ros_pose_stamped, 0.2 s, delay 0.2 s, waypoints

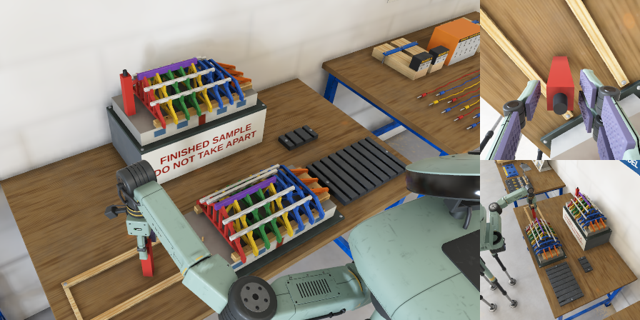R 563 474 130, 0 0 -100, 90 -44 0, 44. Base. Camera -112 580 1062, 65 -34 -68, -41 -91 7
pose: {position: {x: 0.5631, y: 0.4741, z: 0.1302}, orientation: {x: 0.849, y: 0.528, z: 0.001, w: 0.001}}
gripper: {position: 0.0443}
base: {forward: 0.0000, left: 0.0000, turn_left: 0.000}

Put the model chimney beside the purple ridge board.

pose: {position: {x: 0.5628, y: 0.4740, z: 0.1303}, orientation: {x: 0.849, y: 0.529, z: 0.002, w: 0.000}}
gripper: {position: 0.0163}
base: {forward: -0.0003, left: -0.0003, turn_left: 0.000}
